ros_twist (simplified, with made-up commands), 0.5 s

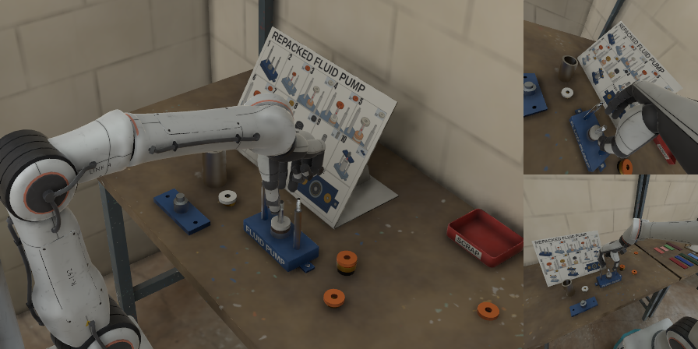R 511 144 133, 2 1 -100, 78 63 2, 53, tips 21 29 177, 34 103 179, 9 103 178, -14 57 94, -30 56 85. Base. Camera -153 -884 1104, 41 68 -60, 86 -52 0

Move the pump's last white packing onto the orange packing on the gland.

twist: {linear: {x: 0.001, y: -0.001, z: -0.116}, angular: {x: 0.00, y: 0.00, z: 0.01}}
gripper: {position: 0.053}
thumb: {thumb_x: 0.000, thumb_y: 0.000, thumb_z: 0.000}
index: {index_x: 0.000, index_y: 0.000, index_z: 0.000}
middle: {middle_x: 0.000, middle_y: 0.000, middle_z: 0.000}
ring: {ring_x: 0.000, ring_y: 0.000, ring_z: 0.000}
little: {little_x: 0.000, little_y: 0.000, little_z: 0.000}
cmd_vel: {linear: {x: 0.000, y: 0.000}, angular: {z: 0.000}}
